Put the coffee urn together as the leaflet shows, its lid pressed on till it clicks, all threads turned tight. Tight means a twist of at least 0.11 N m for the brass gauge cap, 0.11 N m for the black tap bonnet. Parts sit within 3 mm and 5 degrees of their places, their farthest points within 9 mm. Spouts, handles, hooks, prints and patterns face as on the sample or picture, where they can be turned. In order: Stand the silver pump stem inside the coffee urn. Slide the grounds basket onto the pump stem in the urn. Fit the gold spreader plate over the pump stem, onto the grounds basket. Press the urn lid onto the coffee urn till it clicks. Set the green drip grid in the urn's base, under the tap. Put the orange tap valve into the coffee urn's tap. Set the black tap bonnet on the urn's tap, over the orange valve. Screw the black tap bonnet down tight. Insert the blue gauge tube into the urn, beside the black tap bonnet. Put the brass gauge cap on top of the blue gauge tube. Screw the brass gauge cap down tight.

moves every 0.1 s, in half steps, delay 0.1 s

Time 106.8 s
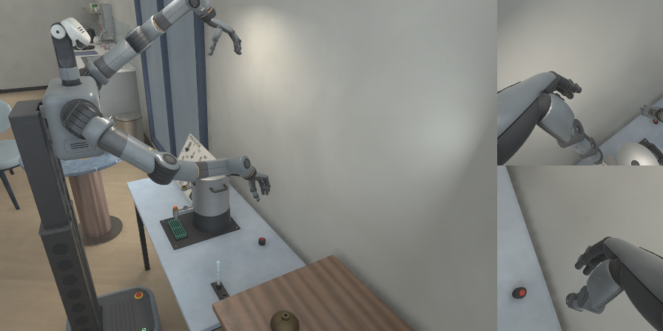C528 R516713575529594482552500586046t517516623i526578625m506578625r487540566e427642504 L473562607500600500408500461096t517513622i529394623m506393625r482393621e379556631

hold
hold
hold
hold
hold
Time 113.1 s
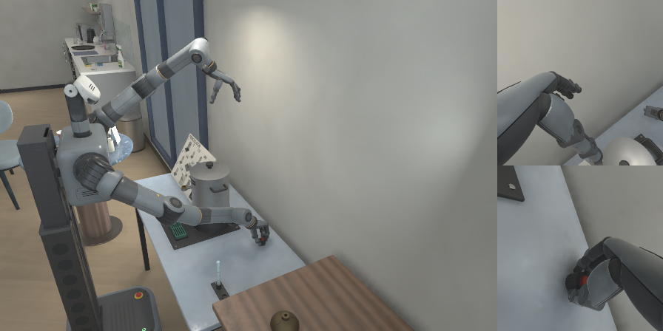C528 R519775572529594482551500586027t516523623i525567625m506566624r487541557e425694514 L473611607500600500408500461096t517513622i529394623m506393625r482393621e379605630

R500454500m500494498e501458497 L497454499e499456498
R497448499r500501499e501458488 L496448502e501454493
R499452498e501460493 L498452501e500458496
R500456500t502515497i499491498e501460497 L499458498e501458497
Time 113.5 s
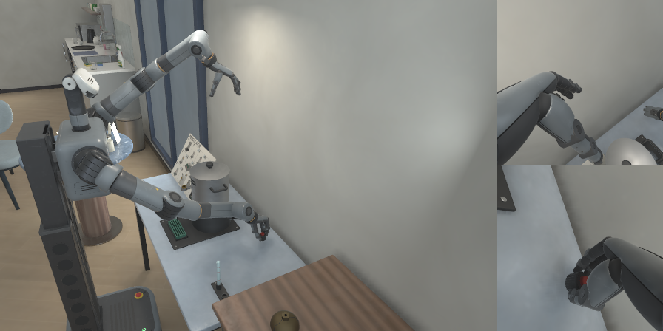C528 R519767573529594482551500586027t517523623i525567625m506565624r486542556e426686513 L473603607500600500408500461096t517513622i529394623m506393625r482393621e379597630

R501460502e500460500 L502462499e500460500
R500464500e499460503 L501464502e501462502
R500462500e498460501 L500462500e501462502
R498460501e500460500 L498460501e500460500
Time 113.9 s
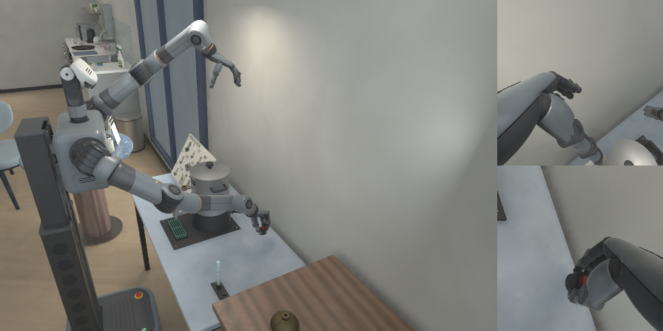C528 R519758572529594482551500586026t517524623i525567625m506566624r486543556e426678513 L473594607500600500408500461096t517513622i529394623m506393625r482393621e379589629

R500464500e499462503 L497464499e500462504
R500476500e497466512 L499476498e500468511
Re496482511
hold
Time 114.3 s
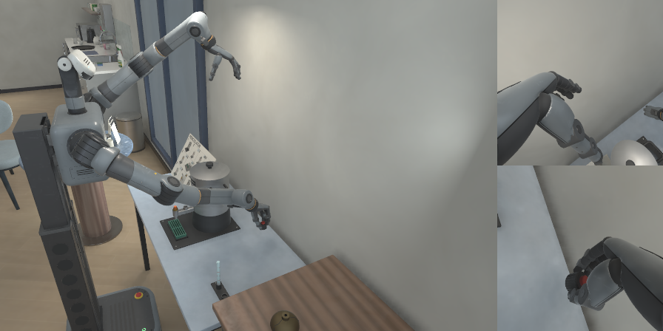C528 R519751572529594483551500586026t517524623i525567625m506566624r486543556e426669514 L472587606500600500408500461096t517513622i529394623m506393625r482393621e379581630

L501502502
hold
hold
R497480497500496500500
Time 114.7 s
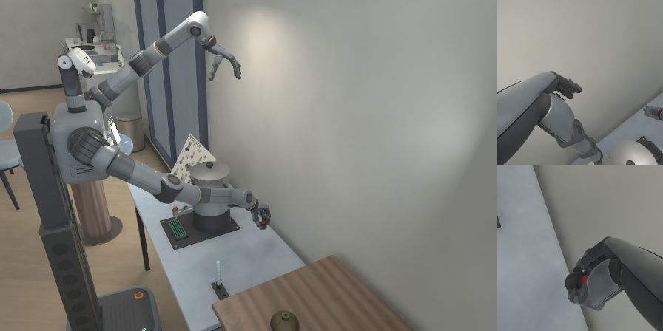C528 R519751573529594482551500586026t517524623i525567625m506566624r486543556e425669515 L473587607500600500408500461096t517513622i529394623m506393625r482393621e379581631

R491462495500490500500
R481442482502484499500
R465430470500478500500
R446426458500472500500
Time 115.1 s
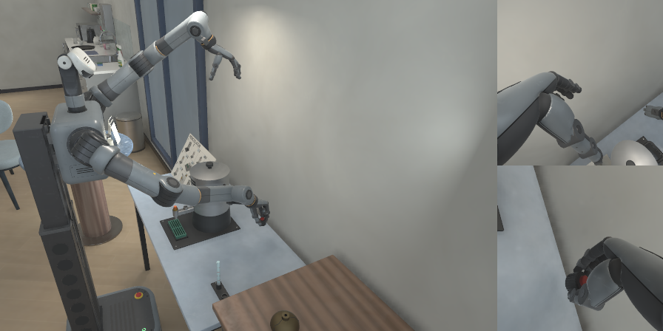C528 R516742570531594485544500590026t517524623i525567625m506566624r486543556e427666498 L473587607500600500408500461096t517513622i529394623m506393625r482393621e379581631

R433430453500468500500
R424438453501464502500e489444391
R419446455499462503500e489434406
R419456459499462503500
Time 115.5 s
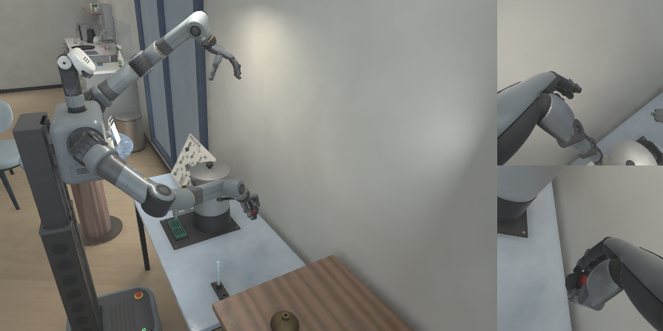C528 R504729562534594492524500597026t517524623i525567625m506566624r486543556e425659480 L473587606500600500408500461096t517513622i529394623m506393625r482393621e379580631

R419462461501464502500
R418466464501464502500
R418468468501462502500
R418472473499462503500
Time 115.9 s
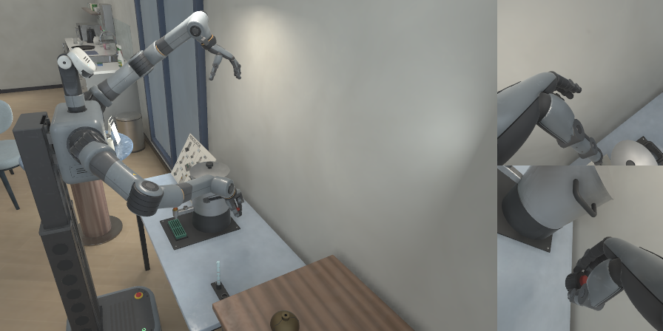C528 R487720555536593501497500600026t517524623i525567625m506566624r486543556e421646464 L473587607500600500408500461096t517513622i529394623m506393625r482393621e379580631

R419474479499462503500
R418478484501462502500
R418482488501462502500t501515496i499490497
R418484493499462503500
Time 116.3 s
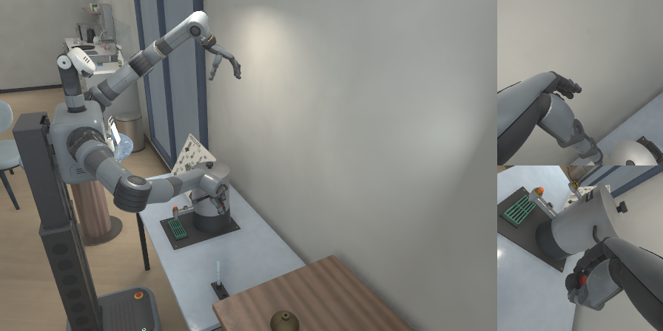C528 R469715550534594511469500595026t517524623i525567625m506566624r486543556e415637455 L473587607500600500408500461096t517513622i529394623m506393625r482393621e379580631

R415486496499462503500
R415488505501462502500
R415492511501462502500
R417494519500464500500e503492503
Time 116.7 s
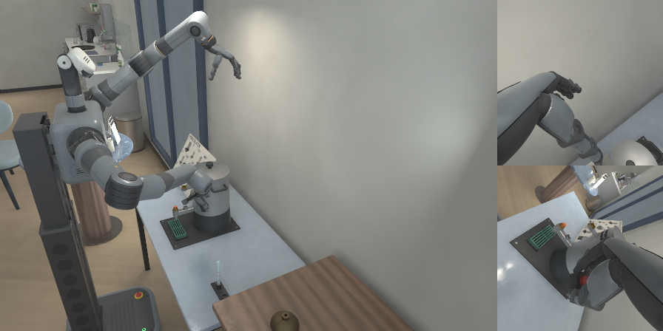C528 R451712550529594519444500583026t516524623i525567625m506565624r486543556e412633451 L473587607500600500408500461096t517513622i529394623m506393625r482393621e379580631

R417498526500464500500e507504506
R419502534500462500500e515518515
R420506542499462503500e520536522
R424510551499462503500e528548534
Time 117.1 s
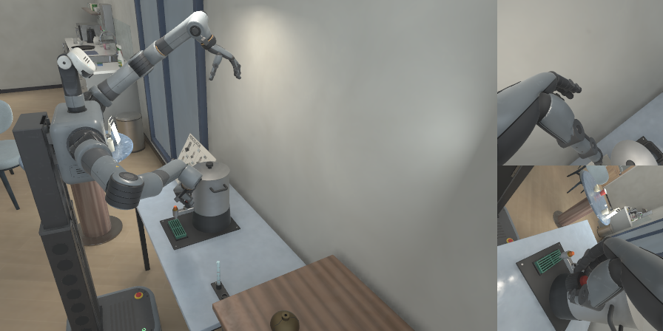C528 R433711555523594526424501565026t516524623i525567625m506565624r486543556e413633452 L473587607500600500408500461096t517513622i529394623m506393625r482393621e379581630

R427516558501464502500e533554545
R434524569500464500500e538560557
R442530576500464500500e540566576
R452538580500466500500e537566589
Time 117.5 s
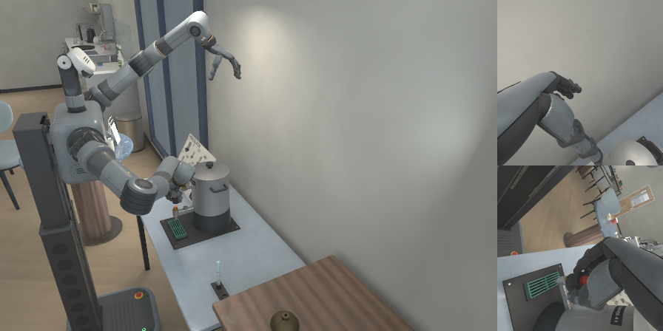C528 R418715568514594531409500542026t516524623i525567625m506565624r486543556e420645462 L473587607500600500408500461096t517513622i529394623m506393625r482393621e379580631

R464548582500468500500
R481558572500472500500
R499562557502478499500
R511552535502486499500
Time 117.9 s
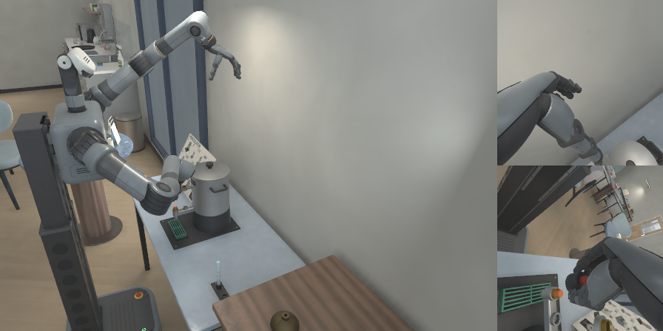C528 R410725585506594533402500519026t516524623i525567625m506565624r486543556e427658482 L473587607500600500408500461096t517513622i529394623m506393625r482393621e379580631

R512536517
R509518505
hold
hold
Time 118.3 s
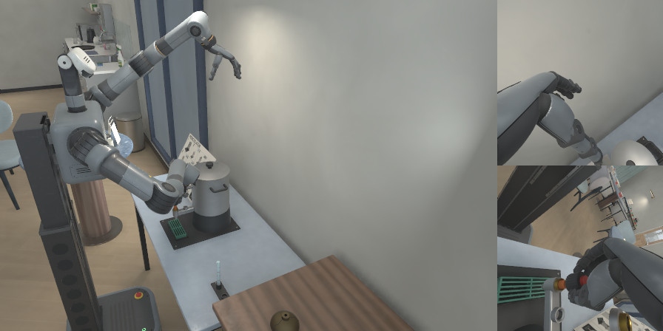C528 R412734590504594534401500512026t516524623i525567625m506565624r486543556e427663490 L473587607500600500408500461096t517513622i529394623m506393625r482393621e379580631

hold
R501502502496500502500
R499504503492500501500
R499506503490500502500
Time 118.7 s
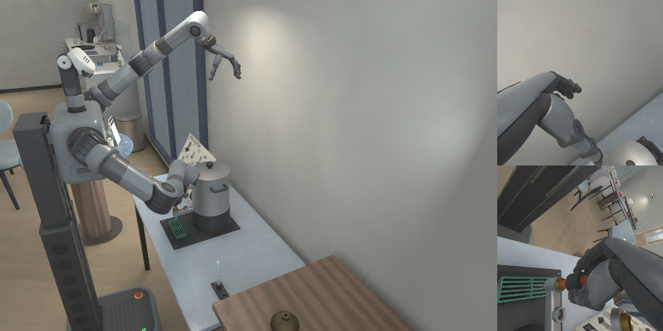C528 R412734590504594533401500512026t516524623i525567625m506565624r486543556e427663490 L473587607500600500408500461096t517513622i529394623m506393625r482393621e379580631

R499506503492500501500
R499510503
R500514500498500501500
R500516500
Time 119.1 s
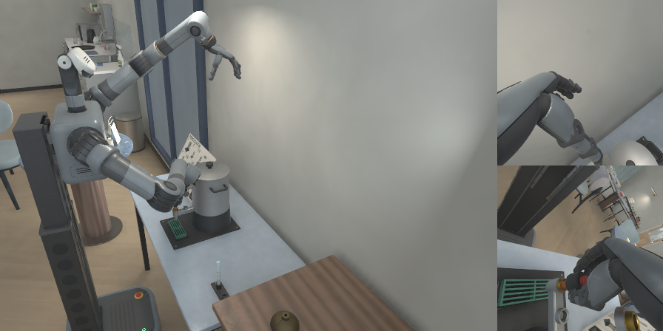C528 R412736590503596528401500512026t516524623i525567625m506565624r486543556e427664493 L473587607500600500408500461096t517513622i529394623m506393625r482393621e379580631

R500514500
R500510500
hold
hold
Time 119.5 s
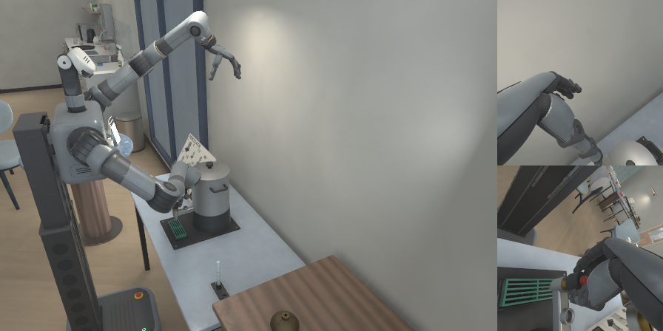C528 R412739590503596528401499512026t516524623i525567625m506565624r486543556e427665494 L473587607500600500408500461096t517513622i529394623m506393625r482393621e379580631

hold
R500504500
R500508500t503516497m500495499
R500510500
R500510500
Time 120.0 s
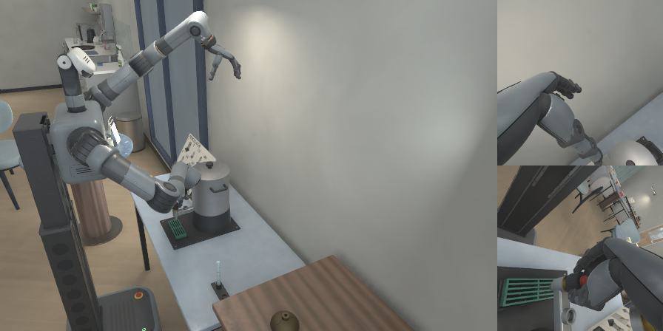C528 R412740590503596528401499512026t516524623i525567625m506566624r486543556e427665494 L473587607500600500408500461096t517513622i529394623m506393625r482393621e379580631

hold
hold
hold
hold
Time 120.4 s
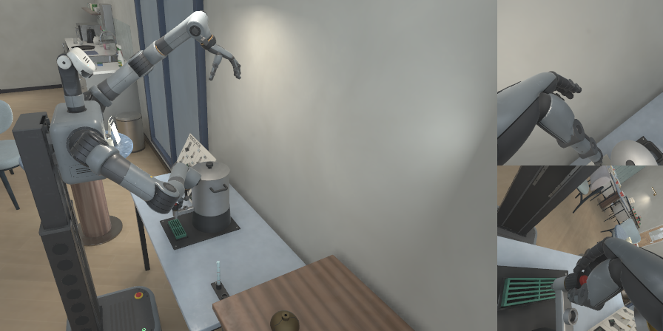C528 R412740590503596528401499512026t517524624i525567625m506565625r486543556e426666494 L473587606500600500408500461096t517513622i529394623m506393625r482393621e379580631

R498502501500514500500t502522494i499487496m500492497
R498502501500532500500t502524493i499486496m500491497
R498504501500552500500e488502457
R499504503500566500500
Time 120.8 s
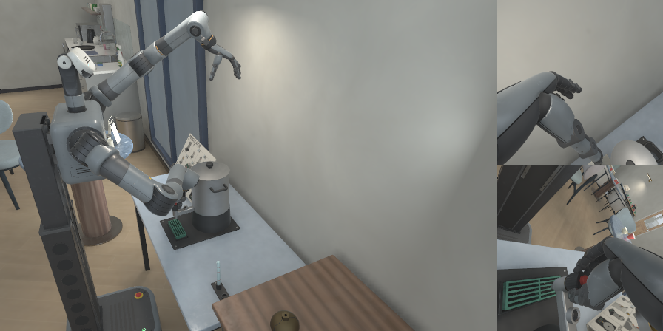C528 R412741590507596527404500527026t517524623i525567625m506565625r486543556e425666492 L473587607500600500408500461096t517513622i529394623m506393625r482393621e379580631

R499504503500574500500
R499504503501576502500
R499504503501574502500
R500504504500574500500e412572465
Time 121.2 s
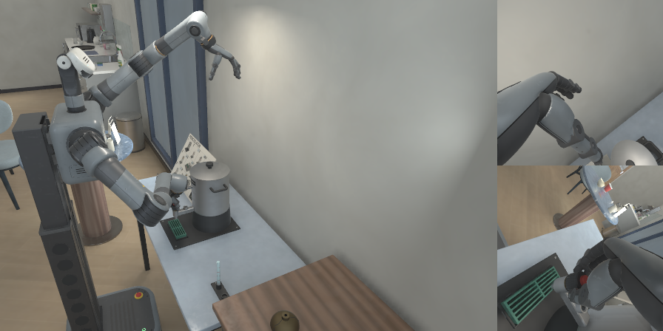C528 R412741590520596519431499572025t516525623i525567625m506565625r486543556e420669481 L472587606500600500408500461096t517513622i529394623m506393625r482393621e379580631

R500504504500574500500t503522494
R500504504502574499500t502517496i499490497m500494498
R502504504501562497500t501506499i500497499m500498499
R503504501499542498500t500499500i500501500m500501500
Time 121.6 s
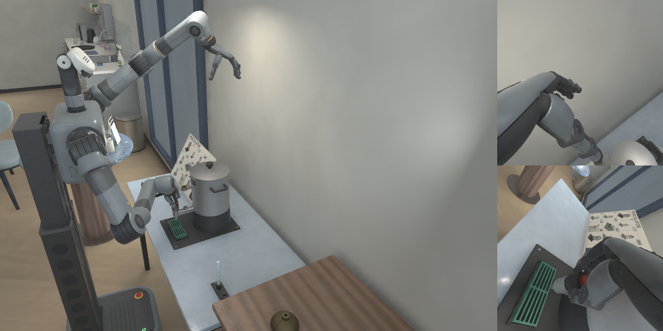C528 R412741590527596508476499597026t516524623i525567625m506565625r486543556e400685476 L472587606500600500408500461096t517513622i529394623m506393625r482393621e379580631

R503504501499510498500i500501500m500501500
R502504499497480497500t500499500i500502500m500502500
R501502497495454493500t500499500i500502500m500502500
R500500496497438493500t500495500i501506500m500507500r500499502
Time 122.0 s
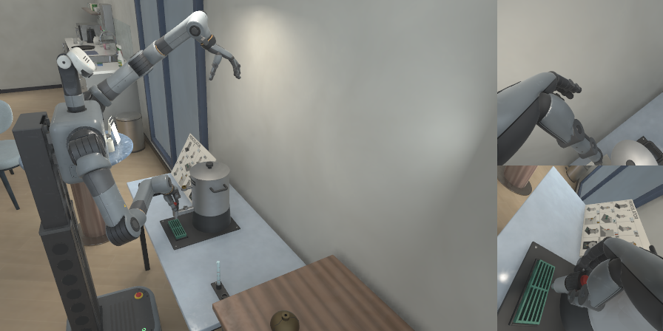C528 R412741591529596506476501597031t516522624i526569625m506568625r486543556e395688477 L472587607500600500408500461096t517513622i529394623m506393625r482393621e379580631

R500500496497432493500t501492500i501508500m500510500r500499505
R498500496496430491500t501495500r500498506
R499498498498430490500r500498506
R500498496500430491500r500499505e567438532
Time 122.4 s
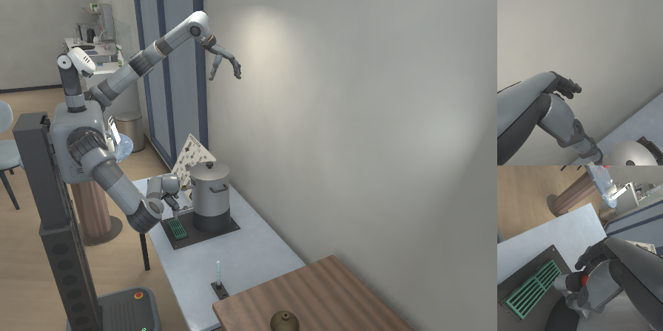C528 R412741590530594518433507574046t517515624i526577625m506577625r487541561e414675479 L473587607500600500408500461096t517513622i529394623m506393625r482393621e379580631

R502498495500430491500r500500504
R502500495500430491500t500501500
R501498497503430492500
R501498497504430494500
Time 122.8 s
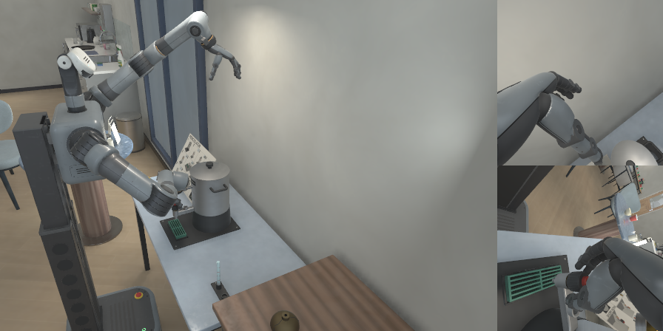C528 R412741590524592532406513532046t517516624i526577625m506578625r487540566e426663486 L473587607500600500408500461096t517513622i529394623m506393625r482393621e379580631

R501500497506430493500
R503500497506432493500t500503500i500497500m500497500
R504500498505444496500t500504500i500498500
R502498499505460496500t501513498i500494499m500494498r500500498
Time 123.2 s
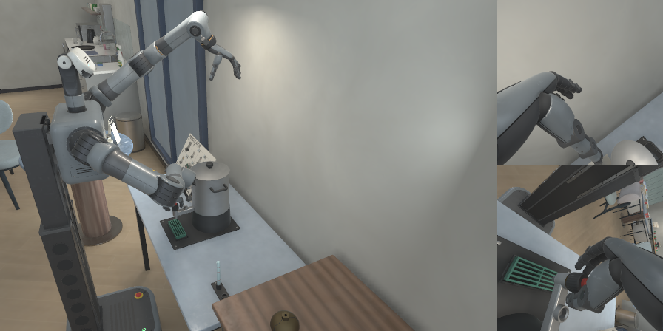C528 R412741590508589544403517483043t517517624i526576625m506576625r487540566e430659494 L473587607500600500408500461096t517513622i529394623m506393625r482393621e379580631

R500500500503478497500t500502500i500498500m500498500r500500501
R500500500t500498500r500500501
Rt499496501
hold
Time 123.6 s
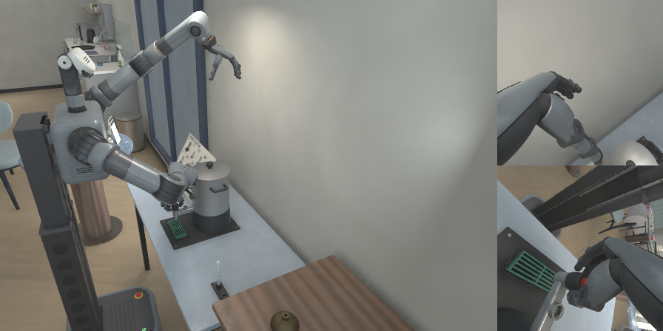C528 R412741590503588547407519470037t517521623i526574625m506574625r487540567e431658497 L473587607500600500408500461096t517513622i529394623m506393625r482393621e379580631

R500500500500502500500t500502500i500497500m500497500
R500500500500514500500t500506500i500495500m500495500
R498498501500532500500t500506500i500495500m500495500
R496498500498550501500t500505500i500496500m500496500
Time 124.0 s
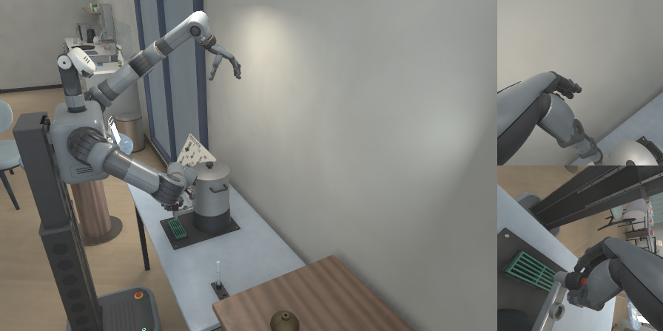C528 R412741590507589546405519477032t517522624i526570625m506570625r487540567e431658496 L473587607500600500408500461096t517513622i529394623m506393625r482393621e379580631

R494500501500564500500t501510497i500494498m500496498r500500499
R495500502500572500500t502521494i499489497m500492496r500500497
R495500502500572500500
R493500503500572500500t503521494i499489497m500492497r500500497
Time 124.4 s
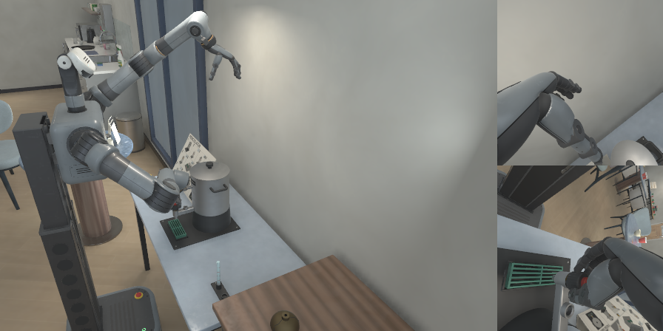C528 R412741590527589537405519523027t516525623i526569624m506567624r487540565e428661488 L473587607500600500408500461096t517513622i529394623m506393625r482393621e379580631

R493500505502572499500t503520494r500500497
R495500504502574499500t503519495m500493498r500500497
R496500506502574499500i499490498r500500497
R496500506499574498500
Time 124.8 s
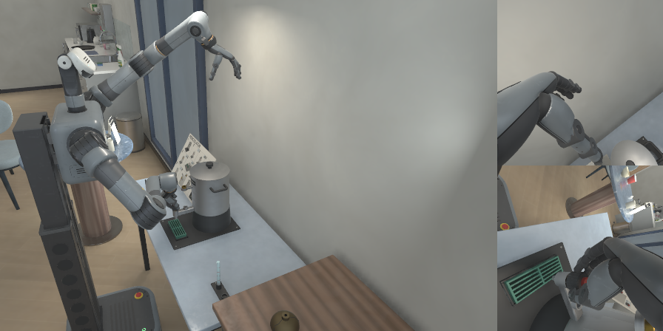C528 R412741590542589519430519569027t516525623i526569624m506567624r487540561e417672481 L473587607500600500408500461096t517513622i529394623m506393625r482393621e379580631

R498500505499572498500t503518495i499491498m500494498r500501497
R499502507499572498500t503516496
R501502506499574498500i499491498m500495498r500501498
R501502506499574498500t502515496i499492498r500501499
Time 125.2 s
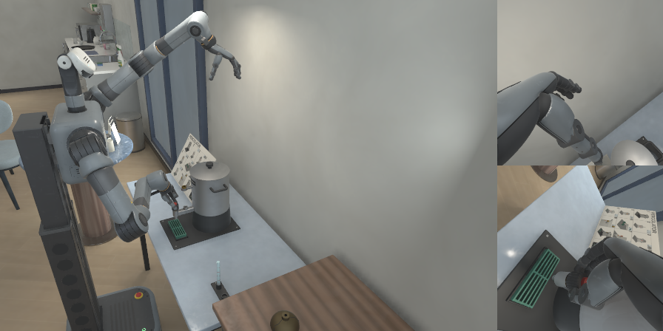C528 R411741590546589495474519595027t517525623i526569624m506567624r487541558e400687482 L473587607500600500408500461096t517513622i529394623m506393625r482393621e379580631

R502502505499572498500t501511498i500494499m500497499
R502502505497558499500t500504500i500498500m500499500
R503502503497540499500t500499500i500501500m500501500r500499501
R502502499499508498500i500501500m500501500
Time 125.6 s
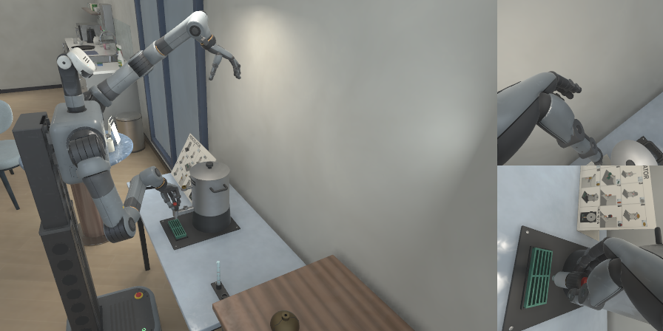C528 R411741591539589475520519596029t516523624i526569625m506568624r487542557e386697490 L472587607500600500408500461096t517513622i529394623m506393625r482393621e379580631

R500502496500478500500t501499500i500502500m500502500
R499500494500452500500t501499500i500503500m500503500
R498500495500434500500t500497500i500504500m500504500
R498500495500428500500
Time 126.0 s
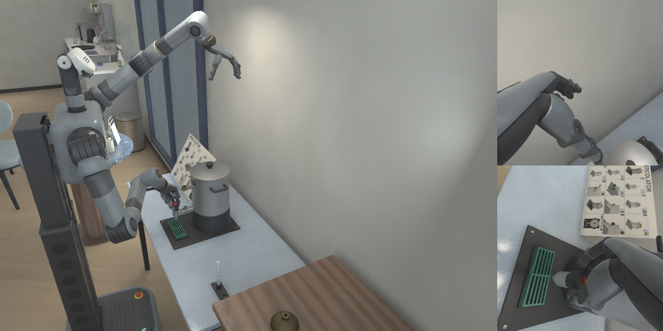C528 R411741590543588483500519598033t517522624i526573625m506571624r487541558e388695488 L473587607500600500408500461096t517513622i529394623m506393625r482393621e379580631

R499500494500428500500i500501500r500500503
R499500494500426500500m500501500r500499506
R502498495501426502500
R502498495501426502500r500500505
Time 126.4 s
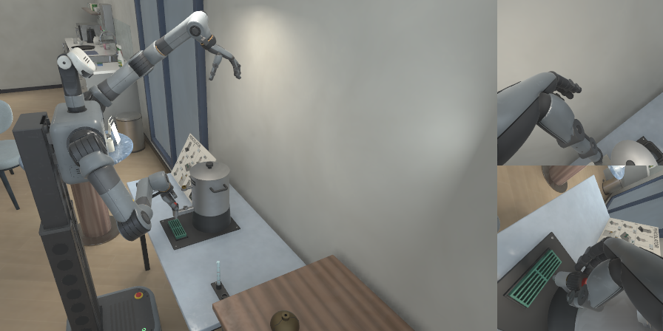C528 R411741590546588508449519584038t517520624i526574625m506573624r487540562e404684480 L473587607500600500408500461096t517513622i529394623m506393625r482393621e379580631

R504498494500428500500m500501501r500500503
R504500494500428500500
R505500496499426503500r500500501e568424535
R505498498499426503500
